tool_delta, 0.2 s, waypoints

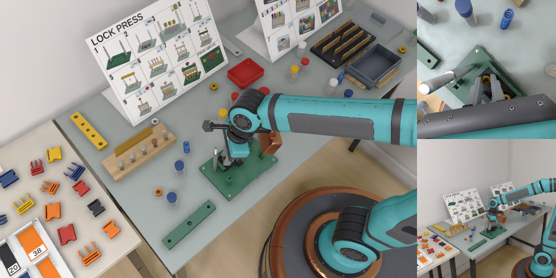R 53 905 509, -21 98 -3, -14 0 99, 19. Camera 949, 0 84 54, 100 0 0

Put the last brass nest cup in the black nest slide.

R499500502500500500482
